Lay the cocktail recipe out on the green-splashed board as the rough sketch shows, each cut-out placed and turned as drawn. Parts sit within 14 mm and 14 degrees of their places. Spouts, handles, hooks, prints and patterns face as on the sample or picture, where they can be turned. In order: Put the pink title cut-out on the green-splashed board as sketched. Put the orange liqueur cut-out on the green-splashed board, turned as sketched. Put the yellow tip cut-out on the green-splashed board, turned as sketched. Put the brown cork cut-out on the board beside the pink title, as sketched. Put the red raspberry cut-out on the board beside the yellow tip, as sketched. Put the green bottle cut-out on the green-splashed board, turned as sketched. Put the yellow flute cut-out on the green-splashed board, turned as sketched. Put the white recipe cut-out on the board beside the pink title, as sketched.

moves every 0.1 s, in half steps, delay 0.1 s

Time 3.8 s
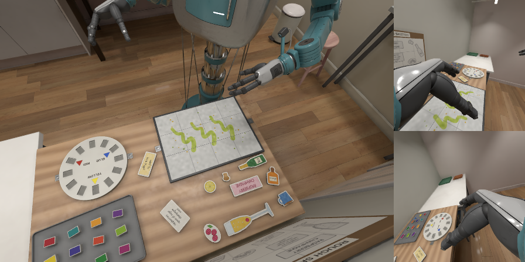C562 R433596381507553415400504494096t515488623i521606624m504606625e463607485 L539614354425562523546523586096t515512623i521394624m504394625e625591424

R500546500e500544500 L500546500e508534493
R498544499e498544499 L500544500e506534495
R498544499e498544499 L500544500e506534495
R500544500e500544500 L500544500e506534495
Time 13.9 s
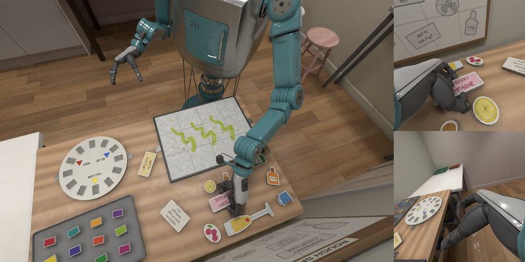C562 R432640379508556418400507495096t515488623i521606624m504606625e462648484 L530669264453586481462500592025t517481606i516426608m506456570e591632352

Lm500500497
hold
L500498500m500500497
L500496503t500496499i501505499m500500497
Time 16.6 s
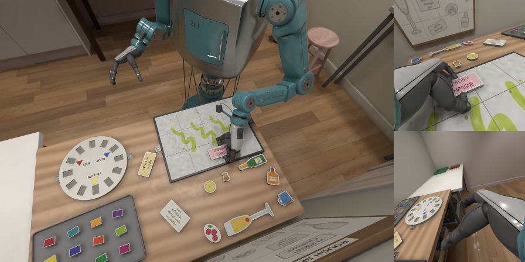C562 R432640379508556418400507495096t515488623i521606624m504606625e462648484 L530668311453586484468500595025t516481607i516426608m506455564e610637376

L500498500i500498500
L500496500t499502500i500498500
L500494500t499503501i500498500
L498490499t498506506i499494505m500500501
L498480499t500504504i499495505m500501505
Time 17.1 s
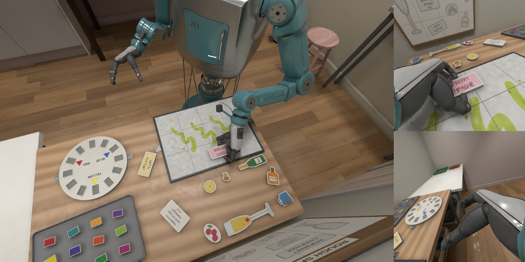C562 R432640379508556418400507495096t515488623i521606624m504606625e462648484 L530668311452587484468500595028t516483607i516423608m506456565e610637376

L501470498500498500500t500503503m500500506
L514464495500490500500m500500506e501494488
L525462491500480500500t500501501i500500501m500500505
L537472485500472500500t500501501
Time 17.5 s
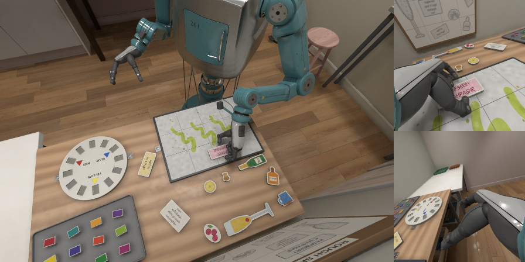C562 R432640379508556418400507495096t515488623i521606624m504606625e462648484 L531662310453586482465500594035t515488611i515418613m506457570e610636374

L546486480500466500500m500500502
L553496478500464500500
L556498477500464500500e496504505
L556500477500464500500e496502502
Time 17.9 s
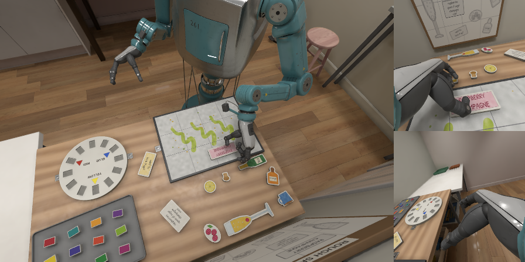C562 R432640379508556418400507495096t515488623i521606624m504606625e462648484 L541658306458586472444500583036t515489612i515418613m506457574e608637375

L557502476500464500500
L557502476501464498500
L556500477501464498500
L554500476498464499500
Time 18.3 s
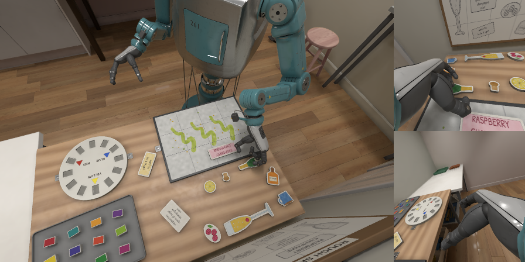C562 R432640379508556418400507495096t515488623i521606624m504606625e462648484 L553658300467586462424499565036t515489612i515418614m506457574e607638376

L555500475498464499500e490502490
L555500475500464500500
L554500476500464500500
L553500478500464500500
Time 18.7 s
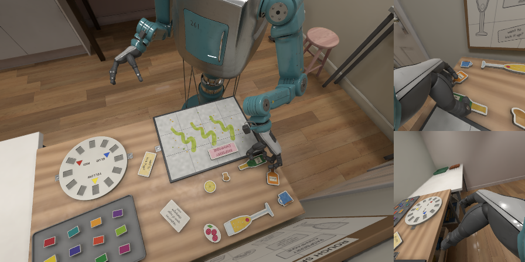C562 R432640379508556418400507495096t515488623i521606624m504606625e462648484 L566658295478586455409499542036t515489612i515418614m506457574e605639374

L550500478500466500500
L540506481500470497500
L529512485500476497500
L515508494500488500500
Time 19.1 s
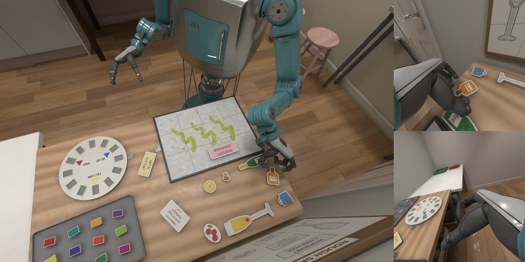C562 R432640379508556418400507495096t515488623i521606624m504606625e462648484 L577658290490586451402499518036t515489612i515418614m506457574e601640372

L504502498
L500500500
hold
L500502497
L500514490500498500500e502496494
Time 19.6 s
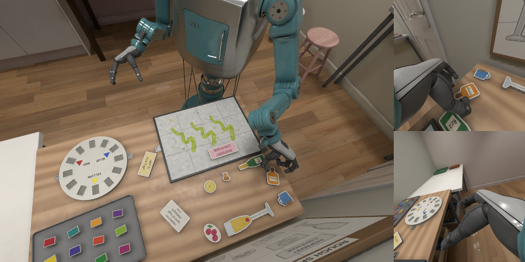C562 R432640379508556418400507495096t515488623i521606624m504606625e462648484 L579660289493586450401499513036t515489612i515418614m506457574e600640371

L501526483
L499532482
L499532484
L500528490
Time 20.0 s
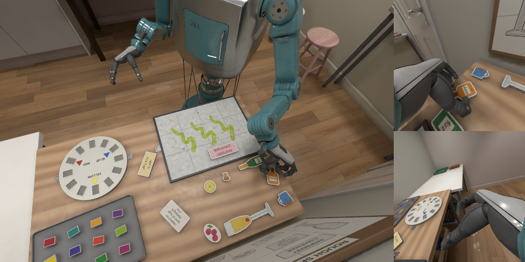C562 R432640379508556418400507495096t515488623i521606624m504606625e462648484 L579664286493586450401499512036t515489612i515418614m506457574e599640370

L499524494t500497496i500502496
L498520499t501495494i501505494
L498516499t501495495
L500512497t501496497i501504497
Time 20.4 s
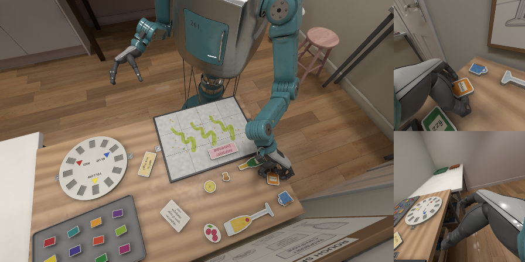C562 R432640379508556418400507495096t515488623i521606624m504606625e462648484 L579670284493586450401499512032t516486609i515421610m506457574e597641371

L501508498t500495499i500504499
L500506500t500495500i500505500
Lt499500500i500502500
L500506500t500499500
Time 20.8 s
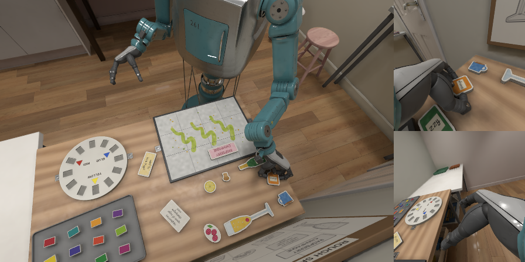C562 R432640379508556418400507495096t515488623i521606624m504606625e462648484 L579671284493586450401500512025t516482607i516425608m506457574e597641371

L500504500t500496499i500503499m500500498
L500496500t501494499i501505499m500500497
L500486500
L500474500t501494499i501506499m500500497
L500472500m500500497
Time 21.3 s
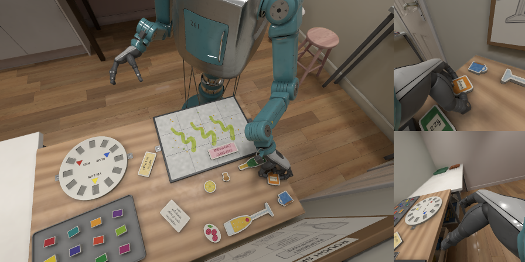C562 R432640379508556418400507495096t515488623i521606624m504606625e462648484 L579670284493586450401499512025t516481606i517426607m506457571e597641371

L500482500t500494499m500500497
Lm500500497
L500498500
Lm500500497
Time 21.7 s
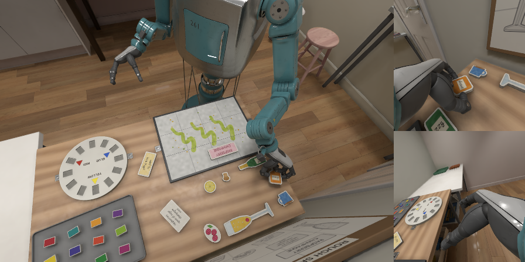C562 R432640379508556418400507495096t515488623i521606624m504606625e462648484 L579666284493586450401499512024t516481607i517426608m506457568e597640370

L497496500
L491484505500510500500i501506498m500500497
L480472512500522500500e528492504
L471468518500532500500m500499498
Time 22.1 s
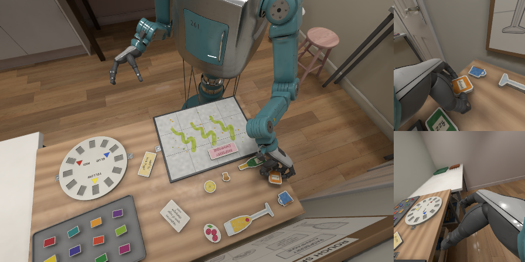C562 R432640379508556418400507495096t515488623i521606624m504606625e462648484 L578665285492586450401499515024t516481607i517426608m506456564e598640370

L462472523500538500500
L456476527500540500500
L455480528500540500500
L454488527500540500500
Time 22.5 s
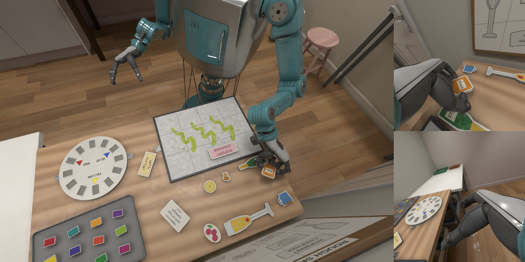C562 R432640379508556418400507495096t515488623i521606624m504606625e462648484 L570658290479586454408500540025t516481607i517426607m506456563e605638373

L454498527500540500500e529488512
L452500526500540500500e528486509
L452500526500538500500e525486507
L454500527502538501500
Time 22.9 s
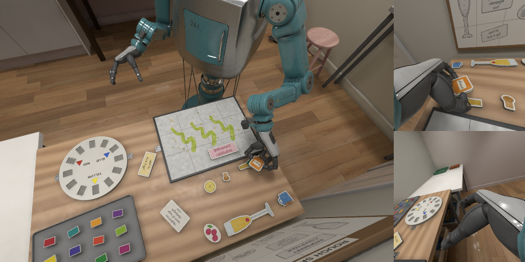C562 R432640379508556418400507495096t515488623i521606624m504606625e462648484 L559657296467586462424500565025t516481607i517426607m506456563e610636375

L454500527502540501500
L452500526500540500500
L452500526499540502500
L451500528500540503500
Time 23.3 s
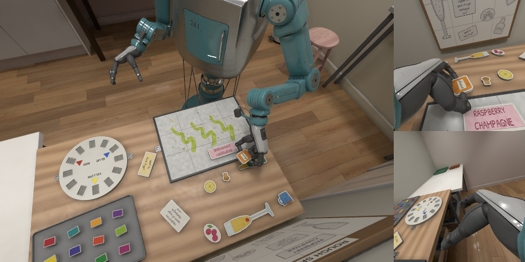C562 R432640379508556418400507495096t515488623i521606624m504606625e462648484 L548657302458587473446500584025t516481607i517426607m506456563e615633376

L452500526502540501500e517480485
L452500526500540500500e513480480
L452498526500538500500e510482480
L451500528500538500500
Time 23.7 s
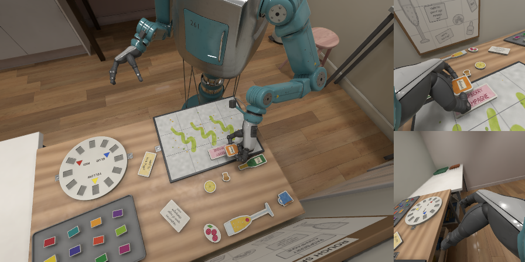C562 R432640379508556418400507495096t515488623i521606624m504606625e462648484 L537657308452586487474500596025t516481607i517426607m506456563e618630373

L450500525500540500500
L450500525502540501500
L450500525502540501500
L451500528500540500500
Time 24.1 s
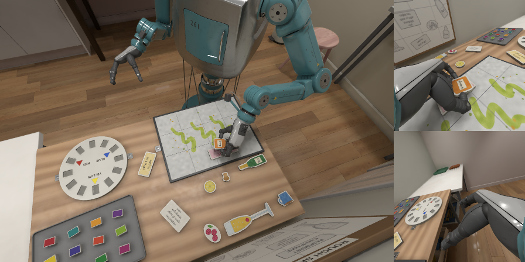C562 R432640379508556418400507495096t515488623i521606624m504606625e462647484 L526657315450587502503500600025t516481607i517426607m506456563e618627368

L449498526500540500500
L449498526502540501500
L450500525502538501500
L450500525499538502500
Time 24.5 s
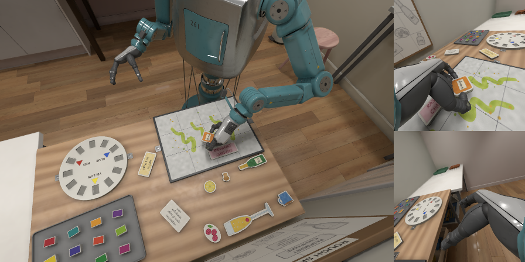C562 R432640379508556418400507495096t515488623i521606624m504606625e462647484 L516657321453587517532499595025t516481607i517426607m506456563e615625362

L449500526499540502500
L448500528500540500500
L448498528502540501500
L448498528502540501500
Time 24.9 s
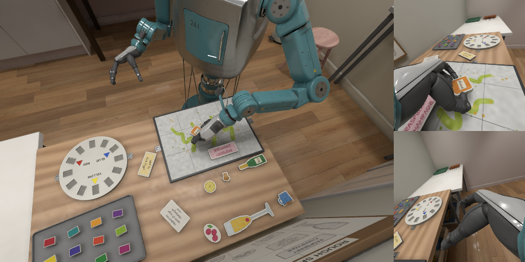C562 R432640379508556418400507495096t515488623i521606624m504606625e462647484 L505657327459587529558500582025t516481607i517426607m506456563e608625355

L449500526500540500500
L448500528500540500500
L448500528500538500500
L448502528500538500500
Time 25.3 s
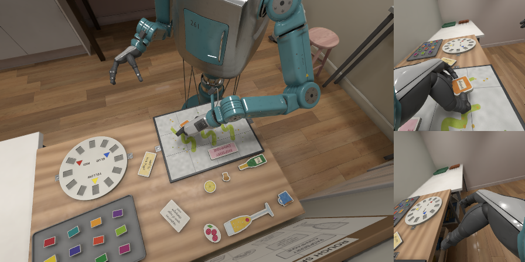C562 R432640379508556418400507495096t515488623i521606624m504606625e462647484 L494657334470586540580500561025t516481607i517426607m506456563e598625349

L448504525500540500500
L449510526500540500500
L452516526500538500500
L460522522500536500500
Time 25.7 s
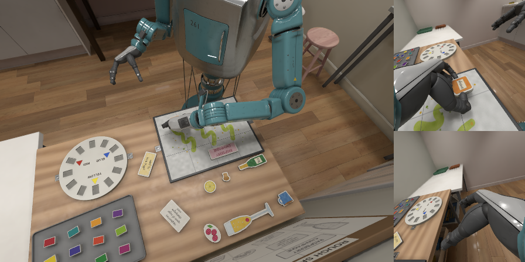C562 R432640379508556418400507495096t515488623i521606624m504606625e462647484 L483658340483586547594499535025t516481607i517426607m506455563e583626344

L467524517500534500500
L476526512499528502500
L484528508499520502500
L494526505
